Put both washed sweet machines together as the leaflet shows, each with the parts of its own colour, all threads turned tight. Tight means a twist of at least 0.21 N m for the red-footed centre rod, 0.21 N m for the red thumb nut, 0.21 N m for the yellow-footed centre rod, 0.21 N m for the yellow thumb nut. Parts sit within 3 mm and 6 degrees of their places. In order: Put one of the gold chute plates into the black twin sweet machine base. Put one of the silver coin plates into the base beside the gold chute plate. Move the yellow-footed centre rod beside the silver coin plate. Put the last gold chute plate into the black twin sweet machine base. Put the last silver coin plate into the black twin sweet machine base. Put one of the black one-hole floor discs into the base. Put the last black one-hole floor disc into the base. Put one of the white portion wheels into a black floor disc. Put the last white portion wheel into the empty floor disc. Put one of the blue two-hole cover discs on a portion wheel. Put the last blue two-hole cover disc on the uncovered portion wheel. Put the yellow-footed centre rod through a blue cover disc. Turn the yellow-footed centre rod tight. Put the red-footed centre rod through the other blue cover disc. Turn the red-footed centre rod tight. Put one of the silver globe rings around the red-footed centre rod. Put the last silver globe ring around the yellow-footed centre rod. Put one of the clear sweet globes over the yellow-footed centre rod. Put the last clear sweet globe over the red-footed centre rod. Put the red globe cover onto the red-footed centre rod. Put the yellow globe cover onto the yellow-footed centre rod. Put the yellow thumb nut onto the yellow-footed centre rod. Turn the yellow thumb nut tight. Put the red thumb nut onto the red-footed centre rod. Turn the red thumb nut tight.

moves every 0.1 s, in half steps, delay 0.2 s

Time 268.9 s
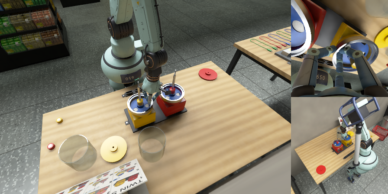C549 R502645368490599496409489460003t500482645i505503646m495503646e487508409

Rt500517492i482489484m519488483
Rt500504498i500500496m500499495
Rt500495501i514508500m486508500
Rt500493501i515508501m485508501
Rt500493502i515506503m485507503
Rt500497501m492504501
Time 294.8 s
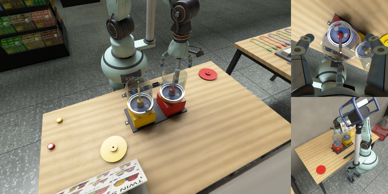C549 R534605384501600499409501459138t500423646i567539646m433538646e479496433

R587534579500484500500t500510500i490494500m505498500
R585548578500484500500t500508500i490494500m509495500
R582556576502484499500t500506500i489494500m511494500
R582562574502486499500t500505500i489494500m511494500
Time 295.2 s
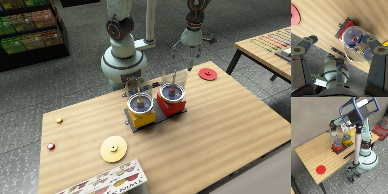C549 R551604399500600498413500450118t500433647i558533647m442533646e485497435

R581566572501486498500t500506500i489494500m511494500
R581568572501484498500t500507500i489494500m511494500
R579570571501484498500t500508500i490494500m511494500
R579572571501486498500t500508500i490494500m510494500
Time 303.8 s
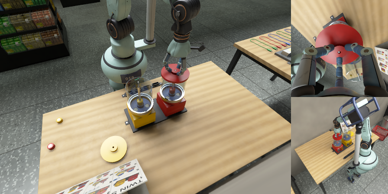C549 R533607382500600499440499420032t500476646i521512646m479512646e480496432

R500506500
hold
hold
R500500500t500507497i490495496m510494496
R500498500t500501500i499500500m501500500
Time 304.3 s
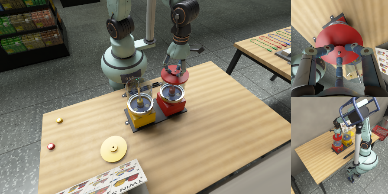C549 R533609382500600499440499420033t500476646i522512646m478512646e481497431

Rt500498500i502501500m498501500
Rt500496500i503502500m497502500
Rt500493500i505503500m495503500
Rt500493500i505503500m495503500
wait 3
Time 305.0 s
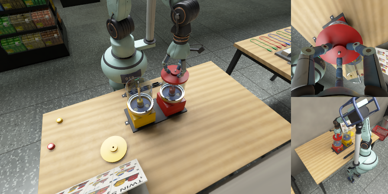C549 R533608382500600499440499420043t500470646i526514646m474515646e481497432

hold
R500488500
R500474500
R498460492500498500500
R494452479500496500500
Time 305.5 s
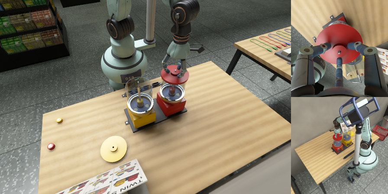C549 R533607382500600499440499420050t500467646i528516646m471516646e480496432

R484464444500494500500
R473482412500488500500t500499500i501501500m499501500
R464508396501486502500
R458530391500486500500
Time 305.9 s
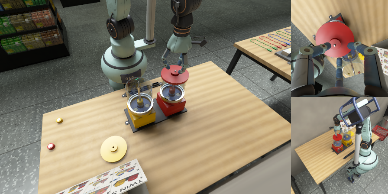C549 R532599378500600499442499419050t500467646i528516646m471516646e478496433

R452544397500484500500
R445552401498484501500
R438558408498484501500
R434562415498484501500
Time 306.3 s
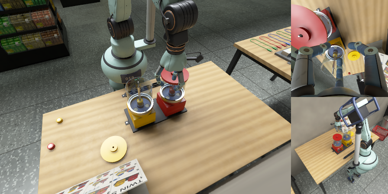C549 R524602356501600500450500413052t500466646i529517646m471517646e482501419

R428566423498484501500
R424566430498484501500
R418568438498486501500
R412570446498486501500
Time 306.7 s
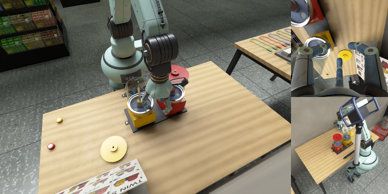C549 R508617334501600500463501407052t500466646i529517646m471517646e482509404

R411568457498486501500
R407568464498486501500
R400570471498486501500
R400570479498486501500
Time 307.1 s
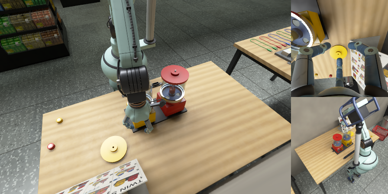C549 R489631322501600500473501404052t500466646i529517646m471517646e477518391

R402572486498486501500
R409576493499488502500
R429576498499492502500
R452570499498496501500
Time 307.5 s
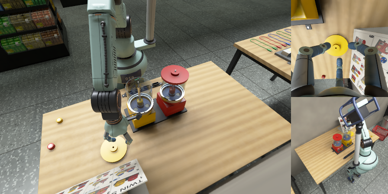C549 R467647317501600500484500401052t500466646i529517646m471517646e467527382

R473552501500498500500
R490530501
R498514501
hold
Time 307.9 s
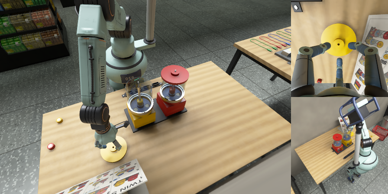C549 R456661317501600500488500401052t500466646i529517646m470517646e461536376

R500502500
hold
hold
hold
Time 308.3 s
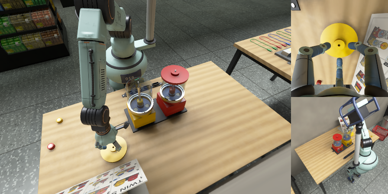C549 R455663317501600500488500401052t500466646i529517646m470517646e461537375

R500508500498500501500
R498520501
R499532502
R496540501
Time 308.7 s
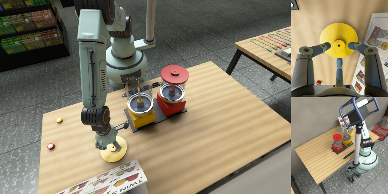C549 R455664317500600500488500401052t500466646i529517646m470517646e461537375

R498536501
R500524500
R500512500
R500504500
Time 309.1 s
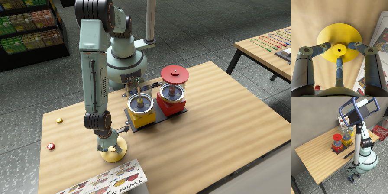C549 R455672317500600500488500401052t500466646i529517646m470517646e461542372

hold
Rt500504500i496498500m505497500
Rt500511500i490495500m510494500
Ri490494500m510494500
Rt500501500i498499499m503498499
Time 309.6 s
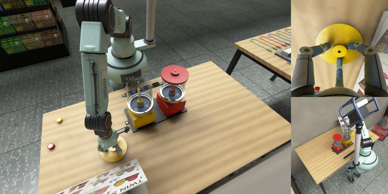C549 R455673317500600499488499401048t500468646i528516646m473516646e461543371

Rt500504498i493496497m508495496
Rt500509496i488493494m513492494
Ri487493494m513493494
Rt500509497
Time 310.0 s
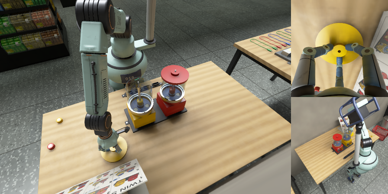C549 R455673317500600499488499401034t500474646i522512646m479512646e461543371

Rt500509497i488493495
Rt500510496m513493494
Ri487493494
R500498500
R500488500i486492494
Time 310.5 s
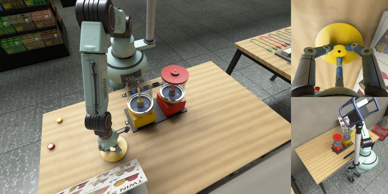C549 R455673317500600499488499401033t500475646i521512645m479512645e461543371

R500474500t500510496m514492494
R501452502
R501430502t500511496i486492493m514492493
R503410503t500512495i483491492m516491492
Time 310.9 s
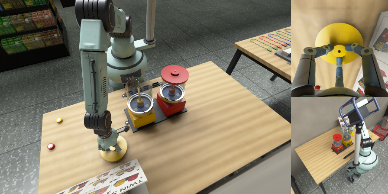C549 R455671317500600499488499401033t500475645i521512645m479512645e461541372

R504396505t500513494i482490491m517491491
R507392510
R510392514t500513495
R513394515
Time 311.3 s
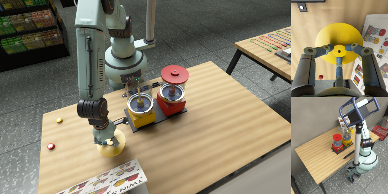C549 R455652318500600499488499401032t500475645i521512645m479511645e462529380

R516394518
R520398526
R526398532
R532404539
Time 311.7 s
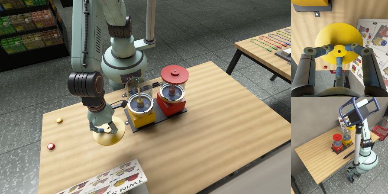C549 R458628321500600499488499401032t500475645i521512645m480511645e464516393

R539410547
R543420556
R550430567
R556446573
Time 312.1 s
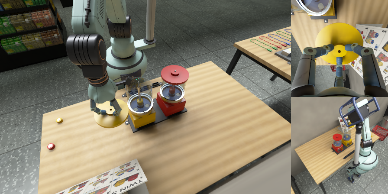C549 R464607330500600499488499401032t500475645i521512645m480511645e466505408

R560462578
R564478584
R562490586
R555508576
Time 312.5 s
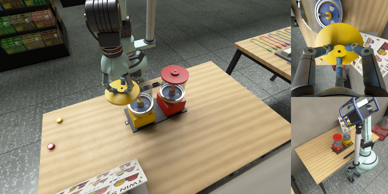C549 R476595346500600498488498401032t500475645i521512645m480511645e469497426

R542522559
R526526534
R510522514
R503514503
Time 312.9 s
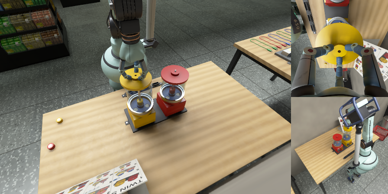C549 R488596362500600499488499401032t500475645i521512645m480511645e469494438

hold
hold
R500500500
hold
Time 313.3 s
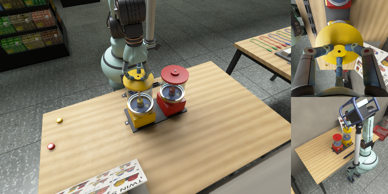C549 R489599364500600499488499401032t500475645i521512645m480511645e469494437

hold
R498508499
R497514497501500498500
R497516497
R498518499
R500518500
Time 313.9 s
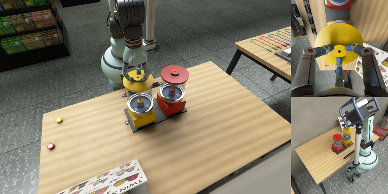C549 R489601363501600500488500401032t500475645i521512645m480511645e469494436

R501518502
R500520500
R500518500
R500516500
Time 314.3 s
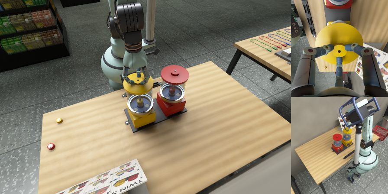C549 R489605363501600500488500401032t500475645i521512645m480511645e470495434

R500514500
hold
R500502500m517492492
hold
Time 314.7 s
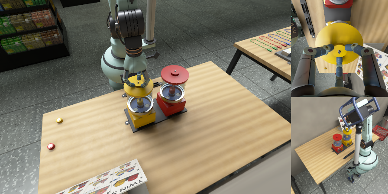C549 R489609363501600500488500401032t500475645i521512645m480511645e471495432

hold
R500500500t500507498i491495496m509496497
R500498500t500499500i499500500m500499500
Rt500498500i502501500m498501500
R500498500t500496500i503502500m497502500
Rt500496500i503502500m497502500
Rt500497500
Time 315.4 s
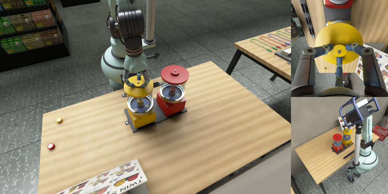C549 R489608363501600500488500401035t500474646i522513646m479512646e471495432

Ri503502500m496502500
Rt500498501i503502501
Rm497502501
Ri502501501
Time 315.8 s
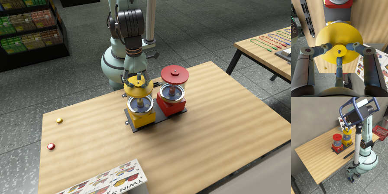C549 R489608363501600500488500401043t500469646i525515646m475514646e471495432

Rt500499500
Rm499501500
R500498500
R500490500
R498478501
R492462500
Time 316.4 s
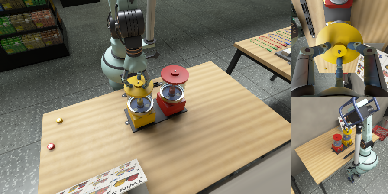C549 R489608363501600500488500401049t500467646i528516647m472516647e471495432

R480454497
R448466494
R415488493i499500500
R394512493t500504499i494496498m506496498
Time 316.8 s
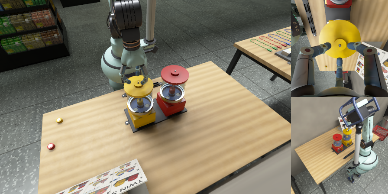C549 R488602363501600500488500401050t500467646i528516647m471517647e469494436

R390530492t500502500i498499500m502498500
R390542492t500506499i493496498m507496498
R390548494t500499501i501501501m499501501
R391552496t500499501i502501501
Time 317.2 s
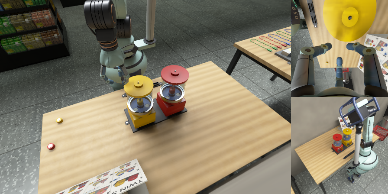C549 R466602362502600500488500401043t500469646i525514646m475515646e467494436

R391556496
R393558496i502501500
R395560497499500504500
R395562497
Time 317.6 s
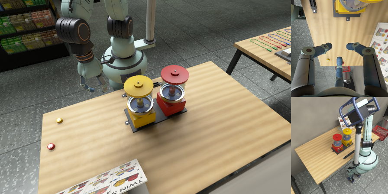C549 R445611361502600500488501401043t500469647i525515647m474515646e462497425

R398560498
R396562499
R397564496
R398566498
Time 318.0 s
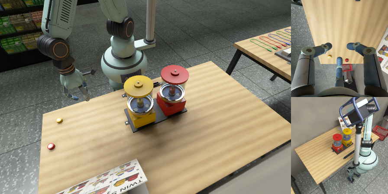C549 R419626360502600500488500401045t500469647i526515646m474515647e451503413

R399564498
R401566497
R401568497
R402572499
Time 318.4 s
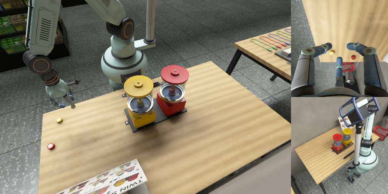C549 R397639359501600500488500401045t500469647i526515646m474515647e435513403

R410572499
R425568499
R444560500
R468546499
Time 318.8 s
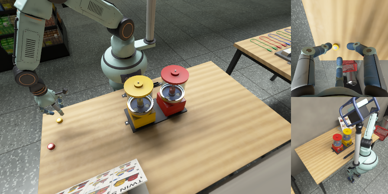C549 R376654359501600500488501401045t500469647i526515646m474515647e419527397

R487530498499498502500
R496514499
R498504501499500502500
R500502500
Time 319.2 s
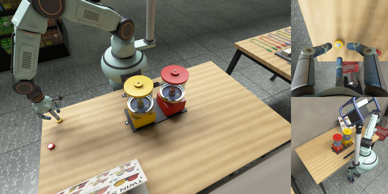C549 R368664359501600500489500401045t500469647i526515646m474515647e411536394

hold
hold
hold
R499510502
R499520502
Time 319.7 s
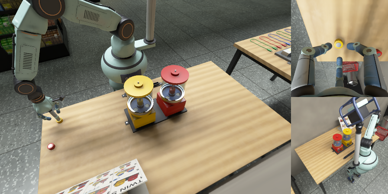C549 R367665359500600499489499401045t500469647i526515646m474515647e411536394

R499534502
R499544502
R499538502
R500524500500502500500
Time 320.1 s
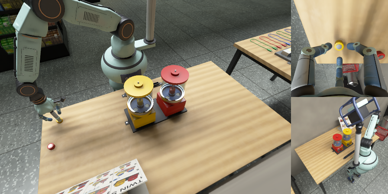C549 R367669359500600500489500401045t500469647i526515646m474515647e410539393

R500512500
R500504500
hold
Rt500513500i490494500m510494500
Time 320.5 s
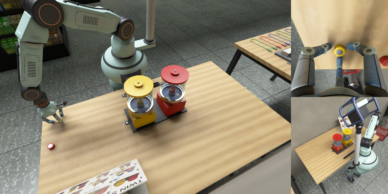C549 R367675359500600500488500401045t500469647i526515646m474515647e408543391

hold
Rt500507499i490494500m510494500
Rt500502500i499500500m502499500
Rt500509496i491495495m509495495
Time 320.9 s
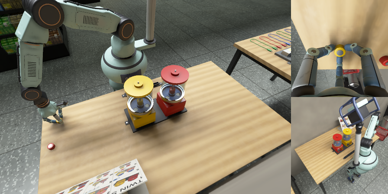C549 R367675359500600500488500401029t500479648i520512647m480512647e408543391

Rt500517492i482490489m518490489
Rt500522489i475486484m525486484
Rt500520490
Ri477486486m523487487
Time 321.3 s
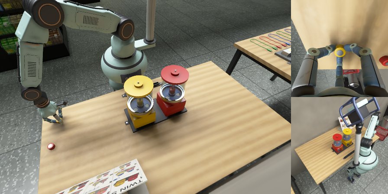C549 R367675359500600500488500401026t500480646i519511646m482510646e408543391

hold
hold
R504490501500496500500
R511480501500492500500
R527468500500480500500
